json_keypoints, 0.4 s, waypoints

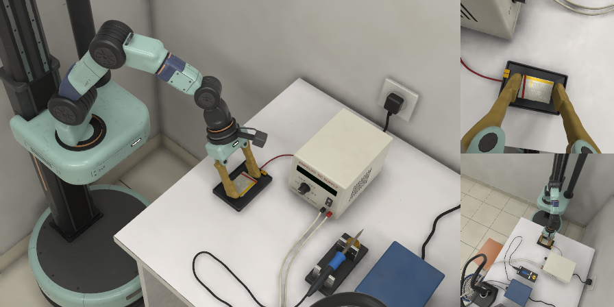R 436 137 26, 46 0 -89, 0 -100 0, 57. Camera 874 -461 1050, -39 49 -78, 75 66 4
{"arm": {"points": [381.1, 136.8, 132.7, 435.8, 175.5, 26.0, 436.0, 98.5, 25.9]}}

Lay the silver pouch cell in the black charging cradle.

{"arm": {"points": [381.1, 136.8, 132.8, 435.7, 180.5, 26.0, 435.9, 93.5, 25.9]}}
